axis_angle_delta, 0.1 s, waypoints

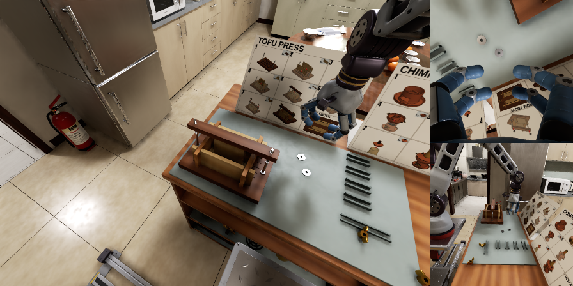R 764 124 151, 0 0 -100, 43 90 0, 40, tips 19 -32 134, 18 24 130, -18 24 130, -18 -23 130. Base. Camera 294 226 534, 55 29 -78, 47 -88 0

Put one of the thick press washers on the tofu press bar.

position: 0.5 -0.8 -9.9; rotation: -0.13 0.01 -0.99 1.7; gripper: 3.7; thumb: 0.0 0.5 -0.3; index: 0.0 0.1 0.1; middle: 0.0 0.1 0.1; ring: 0.0 -0.2 0.0
base: 0.0 -0.1 0.0
